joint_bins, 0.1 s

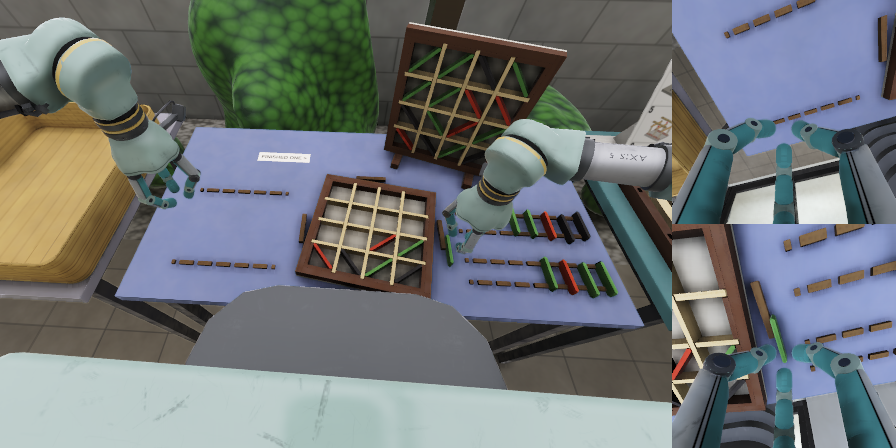R joints 85 51 -103 119 -128 92 -4, 417 -239 71, 0 0 -100, -69 -72 0, 21, tips 0 -18 147, 16 9 147, -16 10 147. L joints 98 65 -98 119 -121 106 -58, 414 327 176, 0 0 -100, 21 -98 0, 21, tips 0 18 147, 17 -9 147, -16 -9 147. Torso joints 378. Base. Camera 95 5 599, 54 4 -84, 7 -100 0

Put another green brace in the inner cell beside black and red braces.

131 127 122 128 129 123 109 38 128 128 128 128 128 128 128 128 128 128 128 128 128 128 128 128 37 128 128 128 128 128 128 128 128 128 128 128 128 128
